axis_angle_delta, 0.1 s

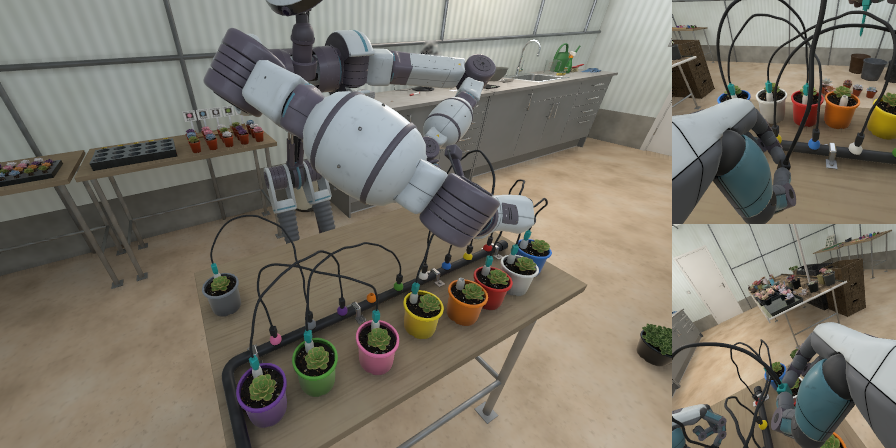R 801 100 291, -64 45 -62, 57 82 0, 0, tips 25 43 134, 27 72 135, 9 56 78. L 561 220 99, 24 -45 -86, -91 -42 -4, 0, tips 25 -44 133, 27 -72 136, 9 -56 79. Base. Camera 1145 -427 637, -75 37 -54, 46 89 -3

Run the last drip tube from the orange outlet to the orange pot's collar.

right position: -0.5 0.0 -3.9; rotation: 0.04 -0.03 1.00 1.9; gripper: 0.0; thumb: 0.3 1.4 -0.7; index: 0.2 -1.2 -0.6; middle: 0.0 0.0 0.0
left position: 0.2 0.1 0.4; rotation: -0.90 -0.34 0.26 3.8; gripper: 0.0; thumb: 0.3 -1.2 -0.6; index: 0.3 1.3 -0.8; middle: 0.0 0.0 -0.1
